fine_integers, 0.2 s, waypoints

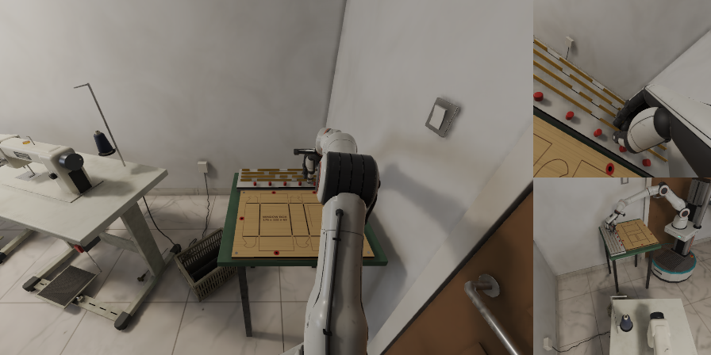R 731 -395 852, -1 2 -100, 92 -39 -1, 7, tips 21 52 177, 34 81 178, 9 80 177, -14 57 94, -30 56 85. Base. Head -23 36. Camera 22 121 1473, 75 -32 -59, -39 -92 0
73052,-39516,85151,-26020,-17322,-57,673,2131,5223,17669,3362,8065,17793,915,7987,17748,-1424,5686,9406,-3000,5577,8498,0,0,0,-4001,6273

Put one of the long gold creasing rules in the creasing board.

73050,-39498,84940,-25904,-17510,-80,196,2131,5723,17669,3362,7665,17793,904,7677,17829,-1436,5682,9412,-3042,5585,8419,1,0,1,-4001,6273
